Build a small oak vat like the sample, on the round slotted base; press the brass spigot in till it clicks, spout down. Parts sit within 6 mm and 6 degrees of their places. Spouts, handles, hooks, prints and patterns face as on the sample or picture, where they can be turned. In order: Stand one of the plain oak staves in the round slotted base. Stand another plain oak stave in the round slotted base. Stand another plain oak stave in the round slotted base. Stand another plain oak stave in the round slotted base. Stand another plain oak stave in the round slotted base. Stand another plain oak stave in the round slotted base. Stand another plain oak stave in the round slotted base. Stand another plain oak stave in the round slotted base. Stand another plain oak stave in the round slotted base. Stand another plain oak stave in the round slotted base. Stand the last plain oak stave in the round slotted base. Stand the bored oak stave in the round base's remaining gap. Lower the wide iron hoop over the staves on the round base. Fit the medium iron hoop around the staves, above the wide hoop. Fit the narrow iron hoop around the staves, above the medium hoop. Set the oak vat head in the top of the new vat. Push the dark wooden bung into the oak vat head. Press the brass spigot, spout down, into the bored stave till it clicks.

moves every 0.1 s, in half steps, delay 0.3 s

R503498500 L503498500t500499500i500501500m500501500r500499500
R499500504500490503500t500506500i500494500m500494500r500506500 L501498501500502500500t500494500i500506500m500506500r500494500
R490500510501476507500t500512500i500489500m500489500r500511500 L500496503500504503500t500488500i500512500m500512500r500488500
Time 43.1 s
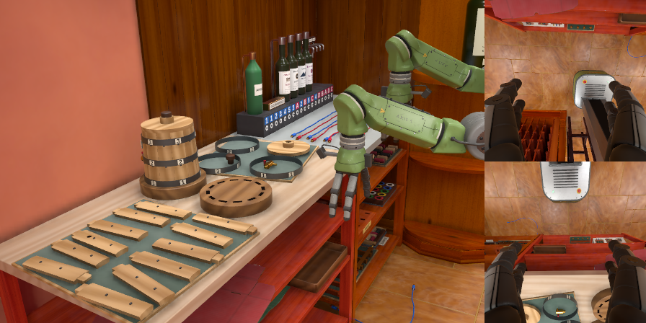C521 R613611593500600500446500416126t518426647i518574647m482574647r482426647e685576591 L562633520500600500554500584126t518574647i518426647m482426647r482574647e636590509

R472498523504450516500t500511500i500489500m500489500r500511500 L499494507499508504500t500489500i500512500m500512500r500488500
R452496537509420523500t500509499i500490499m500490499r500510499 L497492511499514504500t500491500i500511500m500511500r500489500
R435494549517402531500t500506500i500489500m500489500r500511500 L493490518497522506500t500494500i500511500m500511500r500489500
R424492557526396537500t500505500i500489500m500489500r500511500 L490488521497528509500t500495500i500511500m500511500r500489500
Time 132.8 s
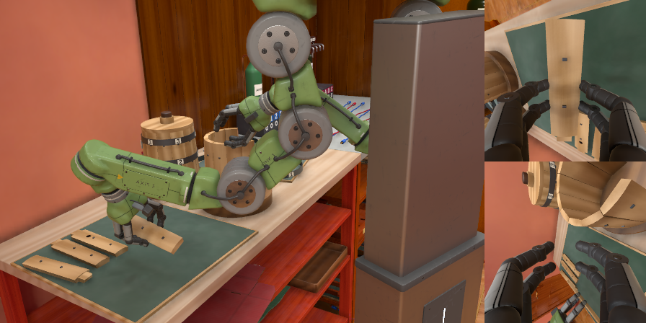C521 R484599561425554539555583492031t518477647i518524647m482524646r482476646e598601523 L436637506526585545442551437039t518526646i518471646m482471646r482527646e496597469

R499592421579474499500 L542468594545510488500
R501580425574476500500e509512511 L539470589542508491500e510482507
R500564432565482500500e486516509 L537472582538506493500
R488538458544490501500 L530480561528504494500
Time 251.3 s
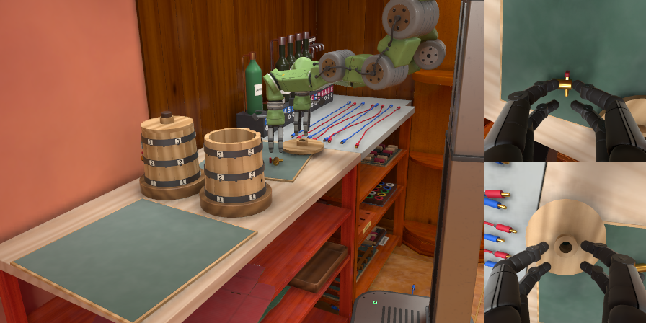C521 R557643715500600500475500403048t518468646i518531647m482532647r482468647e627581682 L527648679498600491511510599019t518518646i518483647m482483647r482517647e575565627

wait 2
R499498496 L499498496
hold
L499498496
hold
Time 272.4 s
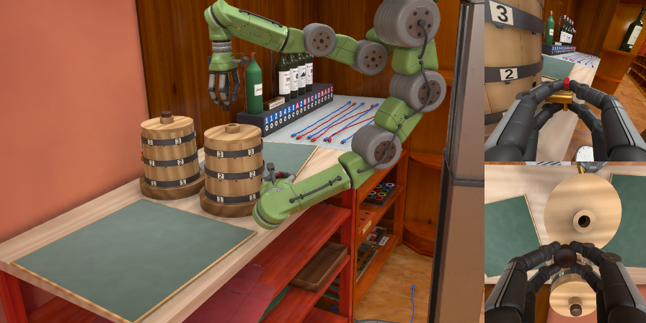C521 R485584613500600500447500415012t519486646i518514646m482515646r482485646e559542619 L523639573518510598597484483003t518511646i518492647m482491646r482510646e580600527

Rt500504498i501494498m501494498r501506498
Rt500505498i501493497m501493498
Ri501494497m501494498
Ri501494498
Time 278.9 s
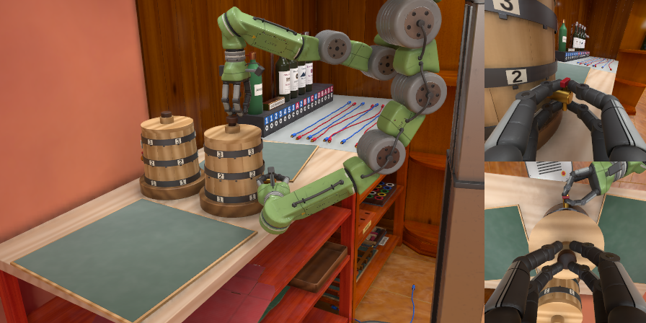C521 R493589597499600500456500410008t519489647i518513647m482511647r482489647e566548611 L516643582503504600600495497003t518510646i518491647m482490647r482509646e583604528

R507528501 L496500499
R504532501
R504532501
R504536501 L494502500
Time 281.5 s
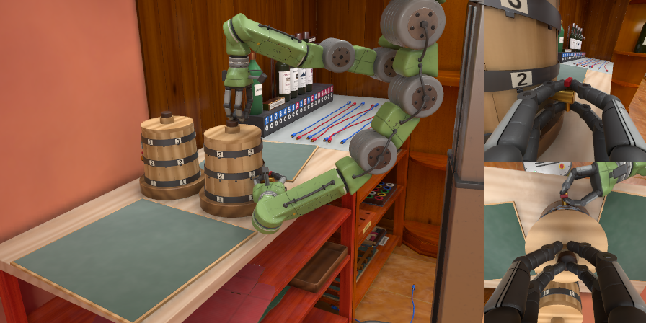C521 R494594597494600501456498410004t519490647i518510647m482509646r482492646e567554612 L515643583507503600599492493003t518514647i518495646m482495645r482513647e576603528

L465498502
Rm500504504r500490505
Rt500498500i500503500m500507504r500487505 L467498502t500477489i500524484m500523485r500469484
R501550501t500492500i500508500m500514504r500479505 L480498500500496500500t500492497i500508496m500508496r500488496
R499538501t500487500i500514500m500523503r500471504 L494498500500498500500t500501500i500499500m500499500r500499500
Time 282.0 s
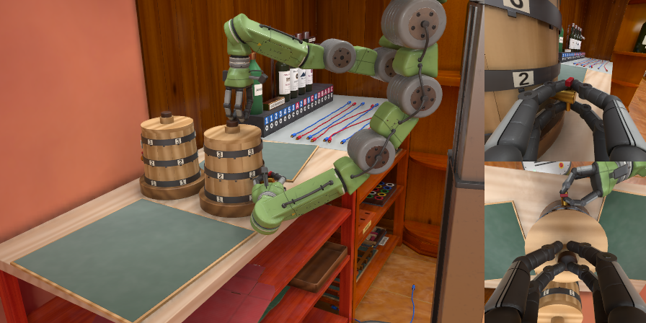C521 R494594597493600500455497411004t519490647i518510647m482510646r482492645e567555612 L514643583507503600599493493003t518516647i518497645m482496645r482514647e574603528

R497522503t500484500i500517500m500532503r500462503 L500500500i500498500m500499500r500501500
R496506504499500493500t500487500i500514500m500538503r500458503 L506500500499500499500t500502500i500498500m500499499r500501500
R499498507m500536502r500463502 L508500500t500502500i500498499m500499499r500502500
R501482504m500511500r500500499 L508498497t500505500i500493500m500494500r500504500
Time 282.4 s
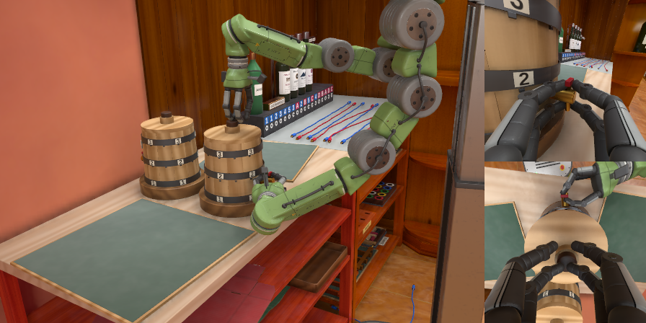C521 R493594596496600500456499410024t519480647i518519647m482511644r482489644e567554612 L514643583507503600600493493006t518517647i518495646m482493646r482515647e575603528

R510468501m500491499r500514499 L510498484t500504499i500487500m500490500r500504499
R513462499m500485500r500516500 L508496469t500502500i500485501m500491501r500501500
R517460497r500510500 L508488458t500498500i500493501r500499500
R523458497m500495500r500505500 L510476453t500496500
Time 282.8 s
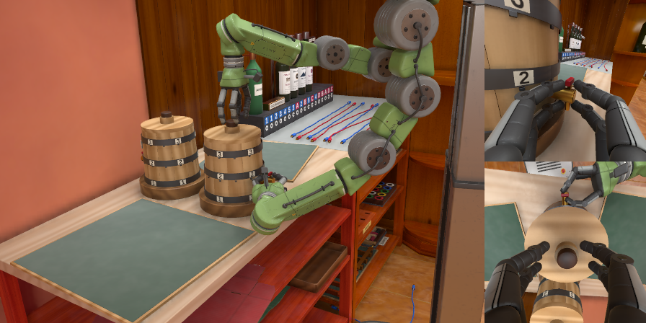C521 R492593597499600500456499410045t519469647i518530647m482544647r482456647e566551612 L514643582507503600599493493014t518521647i518491646m482490646r482518647e578604528

R532462496 L512464456i500501500
R540466494 L515454465
R541474495e524492498 L515454476i500501500
R533482498e517498500 L513462484m500499500e504492499
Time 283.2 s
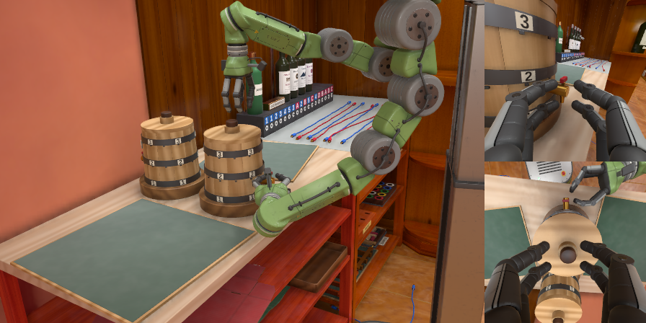C521 R495585596498600500456499410045t519469647i518531647m482532647r482469647e568546612 L516639573507503600599492493022t518519647i518481647m482483646r482518647e579603527

R518492498e506500500 L507480493
L504494499
hold
hold
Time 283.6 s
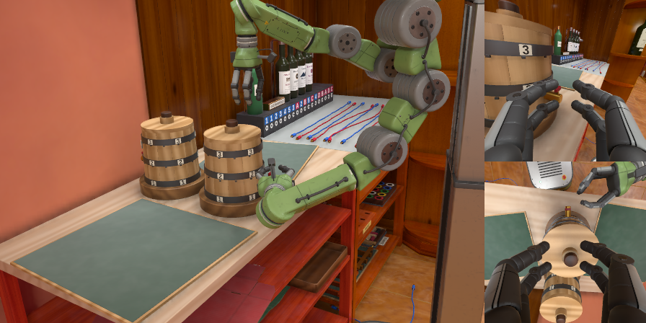C521 R502580595498600500456499410045t519469647i518531647m482531647r482469647e574544612 L518631568507504600599493493021t518518647i518482647m482482646r482518647e583601526

hold
hold
hold
L506500503
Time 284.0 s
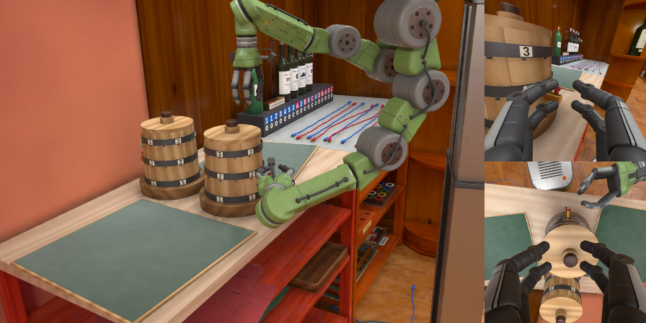C521 R502580595499600500456499410045t519469647i518531647m482531647r482469647e574544612 L518631568507503600599492493020t518518647i518482647m482482646r482518647e583601527

R504500501
hold
hold
hold
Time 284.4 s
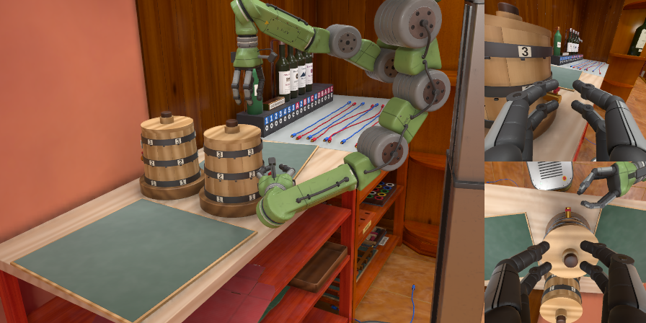C521 R502580595499600500456499410045t519469647i518531647m482531647r482469647e574544612 L519631568507503600599493493020t518518647i518482647m482482646r482518647e583601527

hold
hold
hold
hold
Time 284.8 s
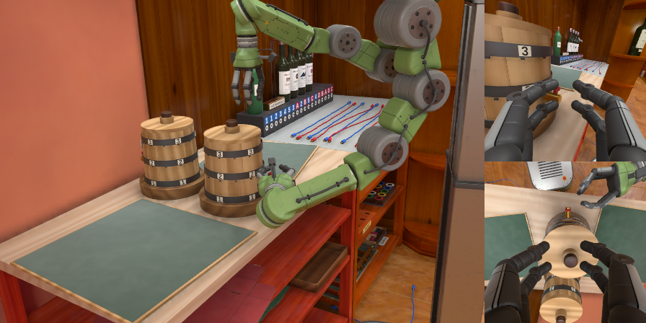C521 R502580595499600500456499410045t519469647i518531647m482531647r482469647e574544612 L519631568507503600599492493020t518518647i518482647m482482646r482518647e583601527

hold
L501498501
hold
hold
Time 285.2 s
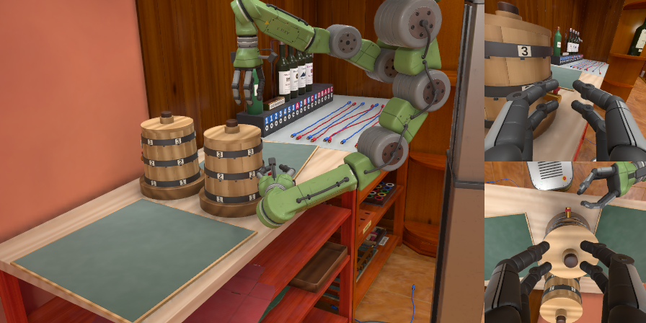C521 R502580595499600500456499410045t519469647i518531647m482531647r482469647e574544612 L519631568507503600599493493020t518518647i518482647m482482646r482518647e583601527

done
